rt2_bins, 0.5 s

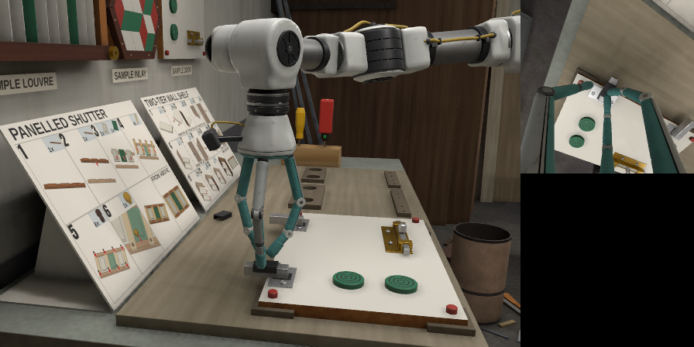R 711 -48 79, 0 0 -100, -51 -86 0, 22, tips 0 -38 200, 6 3 200, -6 4 200. Base. Camera 956 595 360, -33 -91 -23, -94 34 1

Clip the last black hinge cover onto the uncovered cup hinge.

0 126 103 138 128 129 150 224 128 128 128 128 128 128 128 128 128 128 128 128
